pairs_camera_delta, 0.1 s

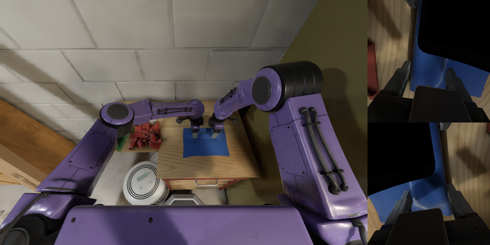R 180 52 757, -5 58 81, 1 -81 58, 71. L 67 51 756, 5 58 81, 0 81 -58, 71. Base. Head 0 54. Camera 1531, 0 -58 -81

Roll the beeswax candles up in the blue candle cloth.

R: position x=+0 y=-9 z=-7 rotation rx=-0.6 ry=+0.0 rz=+0.0 grip=-21 | L: position x=+0 y=-9 z=-8 rotation rx=+0.0 ry=+0.3 rz=+0.4 grip=-21 | base forward=+0 left=+0 turn_left=+0.0 | head pan=+0.0 tilt=-0.1
